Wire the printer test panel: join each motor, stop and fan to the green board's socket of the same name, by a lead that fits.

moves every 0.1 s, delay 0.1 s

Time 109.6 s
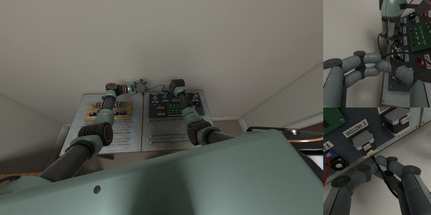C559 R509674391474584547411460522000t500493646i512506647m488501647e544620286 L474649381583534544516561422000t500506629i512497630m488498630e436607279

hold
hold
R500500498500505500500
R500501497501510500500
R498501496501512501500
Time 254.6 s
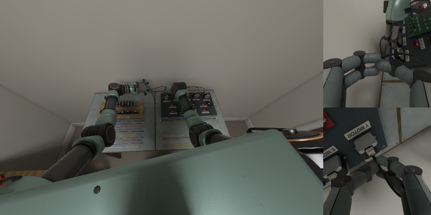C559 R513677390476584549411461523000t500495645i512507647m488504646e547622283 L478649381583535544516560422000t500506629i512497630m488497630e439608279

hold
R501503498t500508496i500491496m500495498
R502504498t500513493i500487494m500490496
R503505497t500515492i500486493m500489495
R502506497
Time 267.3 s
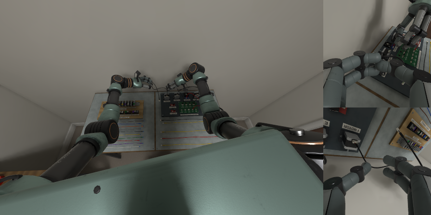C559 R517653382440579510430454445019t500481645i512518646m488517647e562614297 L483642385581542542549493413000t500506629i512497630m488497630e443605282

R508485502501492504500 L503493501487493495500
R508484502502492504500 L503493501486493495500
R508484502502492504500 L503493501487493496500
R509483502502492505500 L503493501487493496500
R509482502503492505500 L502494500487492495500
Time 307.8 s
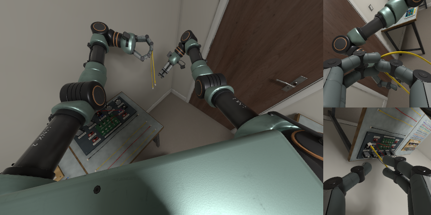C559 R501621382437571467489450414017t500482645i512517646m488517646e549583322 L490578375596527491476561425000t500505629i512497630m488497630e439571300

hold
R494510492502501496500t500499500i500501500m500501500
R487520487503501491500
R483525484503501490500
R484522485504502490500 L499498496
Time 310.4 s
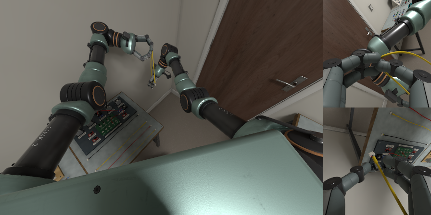C559 R484638377453586478474463411019t500481645i512518647m488518646e535593313 L490578375596527491476561425000t500505629i512497630m488497630e439571300

R500498499
R500497499t500503500i500496500m500497500
Rt500504500i500495500m500496500
hold
Rt500504500i500495500m500496500
Rt500504500i500495500m500496500
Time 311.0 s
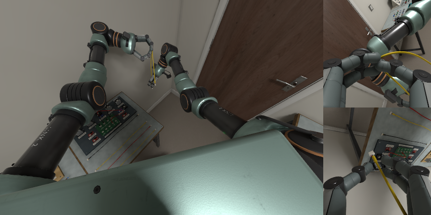C559 R484638377453586478474463411013t500485645i512514647m488515646e535593313 L490578375596527491476561425000t500505629i512497630m488497630e439571300

Rt500504500i500495500
Rt500504500i500495500m500496500
Rt500504500i500495500m500496500
Rt500504501i500495500m500496501
Rt500504501i500495500m500496501
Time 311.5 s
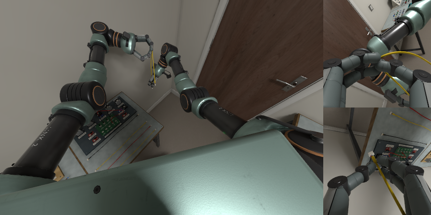C559 R484638377453586478474463411001t500490645i512508647m488510646e535593313 L490578375596527491476561425000t500505629i512497630m488497630e439571300

Rt500505500i500497500m500495500
Rt500500499i500499499m500494499
Rt500499499m500494500
Rt500505498i500494498m500498499
Rt500509497i500492497m500497498
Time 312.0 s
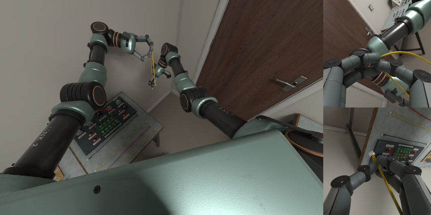C559 R484638377453586478474463411000t500491646i512507647m488503647e535593313 L490578375596527491476561425000t500505629i512497630m488497630e439571300

hold
hold
Rm500498499
hold
hold
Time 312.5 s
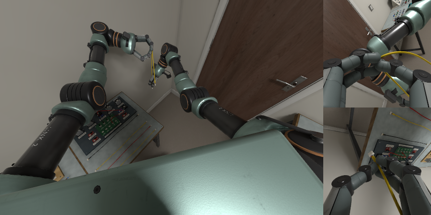C559 R484638377453586478474463411000t500494646i512506647m488503646e535593313 L490578375596527491476561425000t500505629i512497630m488497630e439571300

B500501502
B499504510
B498508521
R498498497 B496512533
B495517544
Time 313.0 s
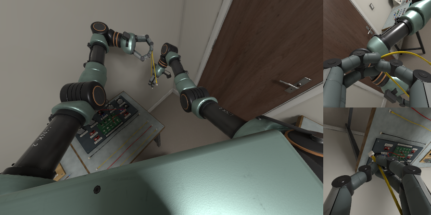C559 R483638377453585478474463411000t500494646i512506647m488503646e533593312 L490579375596528491476561424000t500505629i512497630m488497630e437571300

B494521555
B493524563
B492525570
B491527575
B491529579
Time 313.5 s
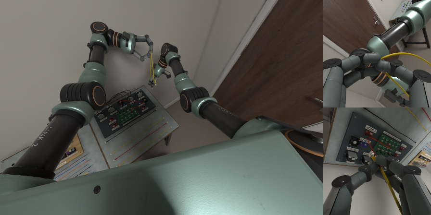C559 R484638376453586478474463411000t500494646i512506647m488503646e534593312 L490579375596527491476561424000t500505629i512497630m488497630e439571300

B491530582
B490531584
B490529580
B490530581
B491528576
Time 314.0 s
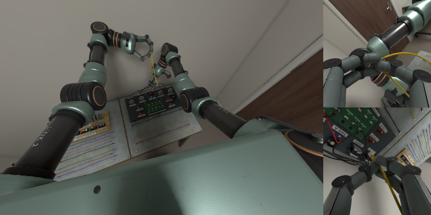C559 R484638376454586478474463411000t500494646i512506647m488503646e535593312 L490579375596527491476561424000t500505629i512497630m488497630e439572300

B492525569
B493522561
L504499498500500501500 B495519552
B496515541
B497511531
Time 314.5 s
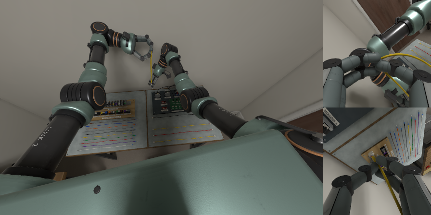C559 R484638377454586478474463411000t500494646i512506647m488503646e536593313 L490578375596527491476561425000t500505629i512497630m488497630e440571301

B498507521
hold
hold
hold
hold
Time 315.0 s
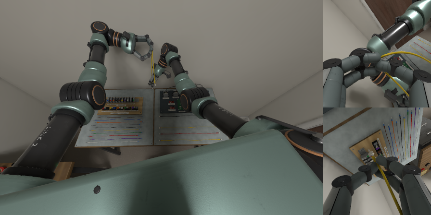C559 R484638377454586478474463411000t500494646i512506647m488503646e535593313 L490578376596527491476561425000t500505629i512497630m488497630e440571301

hold
hold
hold
hold
hold
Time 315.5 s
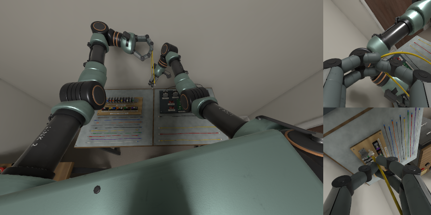C559 R484638377453586478474463411000t500494646i512506647m488503646e535593313 L490578375596528491476561425000t500505629i512497630m488497630e439571301

hold
hold
R506503500500506499500 L500503497
R512507502500512498500 L500507497500499500500
R516509503499516497500 L500510497500498500500
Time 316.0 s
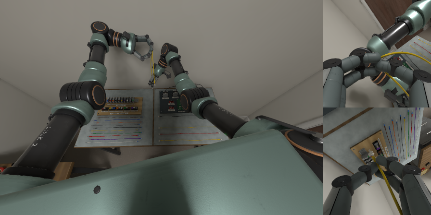C559 R484638377453586479471463412000t500494646i512506647m488503646e535594312 L490579375596528491476561425000t500505629i512497630m488497630e439571301

R515508504499516498500 L501509497
R516509503500516498500 L501510497500499500500
R516508502500515498500 L500510497500499500500
R516507501500515498500 L500510497500498500500
R516506501500516498500 L500509497
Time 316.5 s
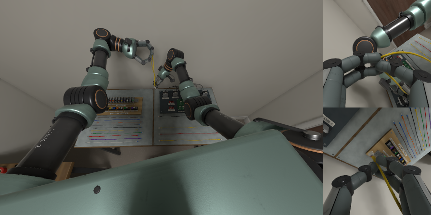C559 R492643380453588492446464424000t500494646i512506647m488503646e540602307 L490585375596528493477561424000t500505629i512497630m488497630e439575299

R517507500500516498500 L500510496500499500500
R517506499500516499500 L500509496501499501500
R517506499500516499500 L500511497500498501500
R517504498500516499500 L501510497500498500500
R517503497500516500500 L501510497
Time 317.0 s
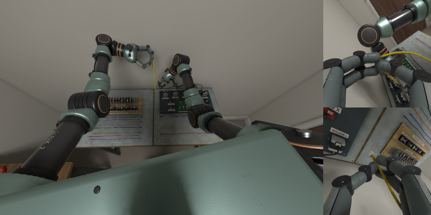C559 R501647381455589505426465442000t500494646i512506647m488503646e545610301 L490590375596528496479561424000t500505629i512497630m488497630e440580298

R517503496500516500500 L500510496500499500500
R517503496500515500500 L500510496500498500500
R517502496500516500500 L500512496
R516502495501516501500 L500512497501498500500
R516502494501516501500 L500513497
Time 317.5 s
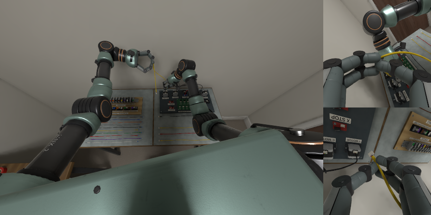C559 R510649380458589517413465466000t500494646i512506647m488503646e551616294 L490596375596528499481561423000t500505629i512497630m488497630e440585296

R515503494501516501500 L500514496500498501500
R514503495501517501500 L500514496500498500500
R513504495501517502500 L500516496500497500500
R513505495501517502500 L500518497500497500500
R512507496501517502500 L500520497500497500500
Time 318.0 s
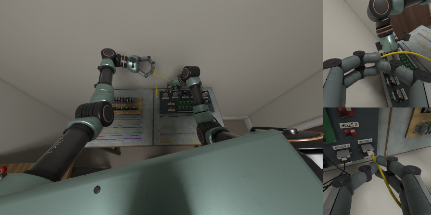C559 R518651378463588531407464492000t500494646i512506647m488503646e556622285 L490604374596528502484561422000t500505629i512497630m488497630e441590293

R511510498501517502500 L500523496500497500500
R508516500500518503500 L500528496500496500500
R506522503500519502500 L500534496501495500500
R502530504500518501500 L500539495501495501500
R498535505500517500500 L500542494500494501500
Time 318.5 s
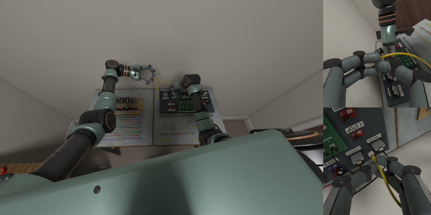C559 R523658379471586542411460521000t500494646i512506647m488503646e557625278 L490618374596528509489561422000t500505629i512497630m488497630e441596289

R495537504500515500500 L499541494500494501500
R495534502501512499500 L499539493500495501500
R495530500501509499500 L500535493500496502500
R496525499501506500500 L501530493500496502500
R498522499501504500500 L500526494500496501500
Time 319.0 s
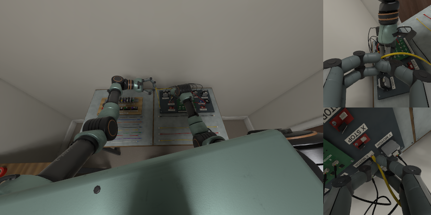C559 R522677381482586548419460542000t500494646i512506647m488503646e550625275 L491639371594530517495561421000t500505629i512497630m488497630e442603284

R499520498 L500524495500497501500
R499511498 L500513497
R500503499 L500503498
hold
hold
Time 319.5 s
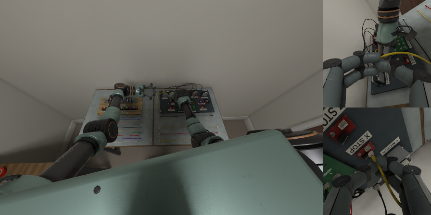C559 R521685381484586549420460545000t500494646i512506647m488503646e549625275 L491649370593531521497561421000t500505629i512497630m488497630e442604282

hold
hold
L500498499
R499498500 L501498500
hold
L500498499
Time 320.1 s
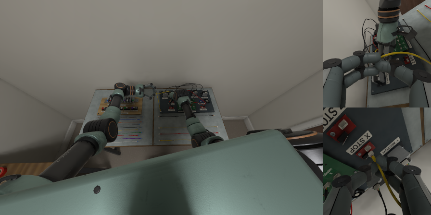C559 R521685381484586549420460545000t500494646i512506647m488503646e549625275 L491649371593531521497561421000t500505629i512497630m488497630e442604283

hold
hold
hold
R500501498501502500500
R500504497501504499500
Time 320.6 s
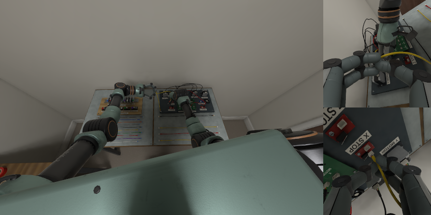C559 R521685381484586549420460545000t500494646i512506647m488503646e549625275 L491649371593531521497561421000t500505629i512497630m488497630e442603283

R499505496501505499500
R499504497502505499500
R500504498
R500504499
R500503499500501500500
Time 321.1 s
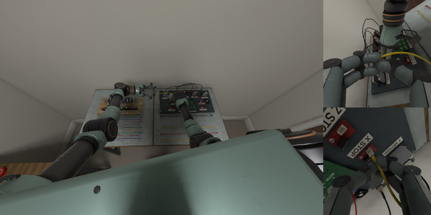C559 R521687381489585552423460549000t500494646i512506647m488503646e547625273 L491649371593531521497561421000t500505629i512497630m488497630e442603283

R500503499
R500502498
hold
hold
hold
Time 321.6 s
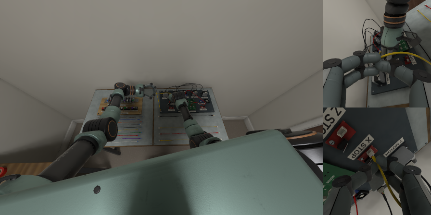C559 R521688381489585552423459550000t500494646i512506647m488503646e547625274 L491649371593531521497561421000t500505629i512497630m488497630e442603284

R501502498t500510496i500490496m500495498
R502504498t500515492i500486493m500491495
R502505498t500516491i500485493m500490495
R502506498
R501506497i500484493
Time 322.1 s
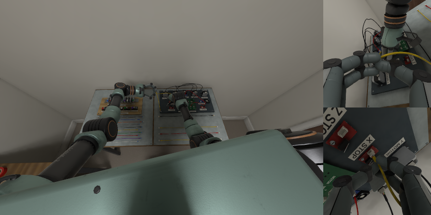C559 R521689381489584552423459550000t500496645i512506647m488502645e547625274 L491649371593531521497561421000t500505629i512497630m488497630e442603284

R502507497
hold
hold
hold
R501501498t500512494i500486494m500492496
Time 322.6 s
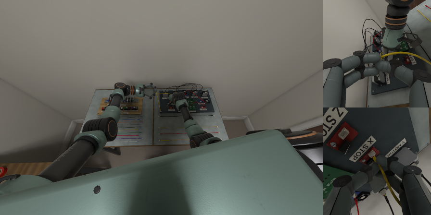C559 R521690381489584553424459550000t500496644i512507647m488502645e547625274 L491649371593531521497561421000t500505629i512497630m488497630e442603284

R501498499t500511495i500487495m500493497
R500497499t500510495i500488495m500494497
R500496500t500509495m500495497
Rt500508496i500490496m500496498
Rt500504498i500493497m500499499
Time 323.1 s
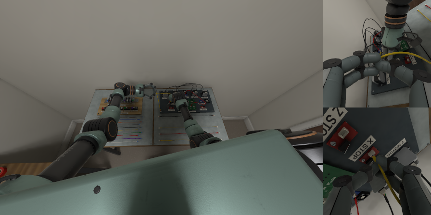C559 R521689380489585552423460550000t500496645i512506647m488502645e547625273 L491649371593531521497561421000t500505629i512497630m488497630e442603283

Rt500503499i500494498m500499500
Rm500499500
hold
hold
Rt500506497i500492497m500497499
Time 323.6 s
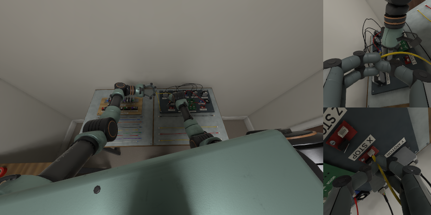C559 R521689380489585552423460550000t500494646i512506648m488503646e547625274 L491649371593531521497561421000t500505629i512497630m488497630e442603283

Rt500507497
Ri500492496
Rm500497498
R501499498
R501501499
R501502499
R502503499
R502504498t500508496i500491496m500496498
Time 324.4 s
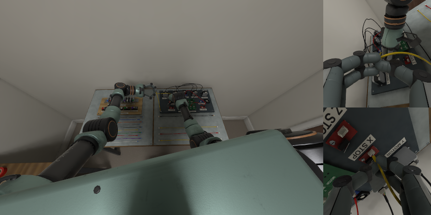C559 R521690381489585552423459550000t500495645i512506648m488503645e547625274 L491649371593531521497561421000t500505629i512497630m488497630e442603283

R501505498t500509496i500489496m500495498
R501505498t500510495i500488495m500494497
Rt500511494i500487494m500493497
Rt500512494i500485494m500492497
Rt500514493i500484493m500491496
Rm500491496
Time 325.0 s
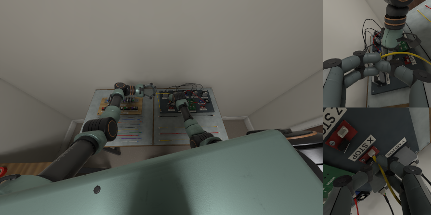C559 R521690381489584553423459550000t500496645i512507647m488502645e547625275 L491649371593531521497561421000t500505629i512497630m488497630e442603284

R501506497
R501507497t500513493
hold
hold
Rt500515491i500482492m500489494
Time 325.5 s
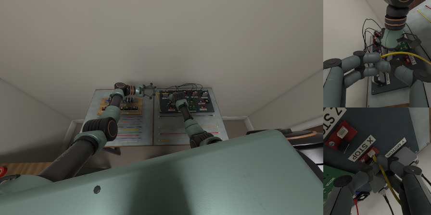C559 R521690381489584553424459549000t500497645i512507647m488502645e547625275 L491649371593531521497561421000t500505629i512497630m488497630e442603284

R502507497t500516491
R502508497
R502509496
R502509496
hold
hold
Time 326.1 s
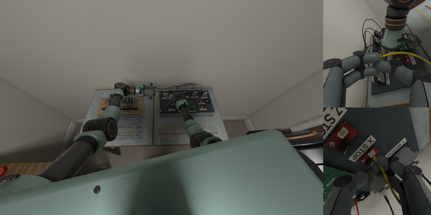C559 R521690382489584553424458549000t500498644i512508648m488502645e547625275 L491649371593531521497561421000t500505629i512497630m488497630e442603284

R502504498t500513493i500483493m500491496
R501500499t500511495i500485494m500493497
R501497499t500510495i500486494
R500496500t500509496i500487495m500494498
Rt500508496
R500497499i500488495m500495498
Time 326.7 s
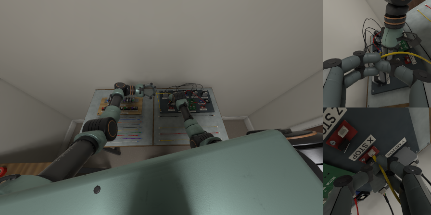C559 R521690381489585552423460550000t500497645i512507648m488502646e547625274 L491649371593531521497561421000t500505629i512497630m488497630e442603283

hold
R501497499t500507497i500490496m500496498
Rt500505498i500491497m500498499
Rt500501498i500496497m500502499
R500498499t500492499i500505498m500509500
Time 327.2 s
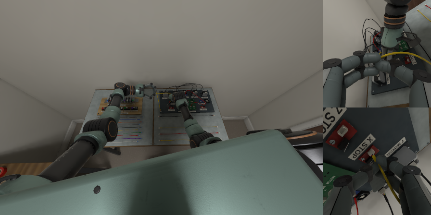C559 R521689381489585552423460550000t500496645i512506648m488502646e547625274 L491649371593531521497561421000t500505629i512497630m488497630e442603283

Rt500487500i500510499m500514501
Rt500487500i500511499m500514501
Rt500491501m500512501
Rt500496500i500504500m500508500
Rt500499500m500506500
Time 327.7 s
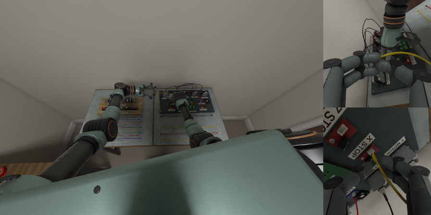C559 R521689381489585552423460550017t500482645i512516646m488516646e547625274 L491649371593531521497561421000t500505629i512497630m488497630e442603283

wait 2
Rm500500501
Rm500499500
R500498498500499500500m500498500
R497492495500497500500m500497500
R494485492500495500500m500496500
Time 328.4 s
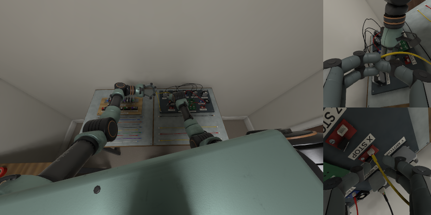C559 R521689381489585552423460550021t500481645i512517647m488521647e547625274 L491649371593531521497561421000t500505629i512497630m488497630e442603283

R492481491500493500500
R492479490500492500500
R493473492500490500500
R494468493500487500500
R496467494499484500500 L500499499498498499500
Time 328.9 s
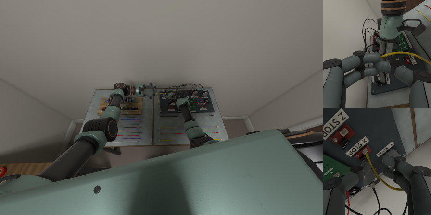C559 R518679377482585550417460539019t500481645i512517647m488517647e547626270 L491649371593531521497561421000t500505629i512497630m488497630e442603283

R496473494498482500500 L501499500494497499500
R497482497498481499500 L501500501490495499500
R499492499498481499500 L501499503487493500500
R500499500498483499500 L500500503485492499500
R501500501498484500500 L500499504485492499500
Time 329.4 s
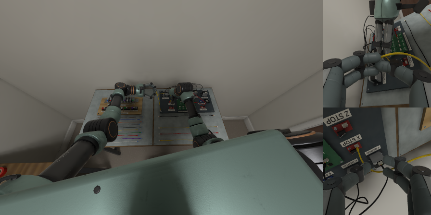C559 R515668375469586540409461513019t500481645i512517647m488517647e551626274 L491649372591533523504551414000t500505629i512497630m488497630e442604283

R502500501498484500500 L500499504486492499500
R503499501498485501500 L500499504486492499500
R503499501499485501500 L501499503486491498500
R504498501499486501500 L500498503487491498500
R505496502500485502500 L500499503486491498500m500512492
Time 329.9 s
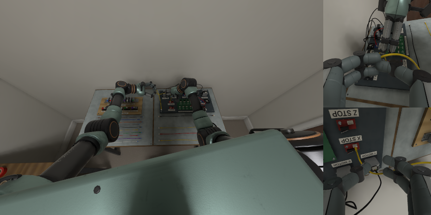C559 R516669376459587527409461489019t500481645i512517647m488517647e556623281 L491650375589538527518526405000t500505629i512497630m488497630e443604282

R505495501500486502500 L500499503486491498500
R505494502500486503500 L500498504487491498500
R506493502501487503500 L499498504487491497500
R507491502502487504500 L498498504487491497500
R507490501502487504500 L499499503487491497500
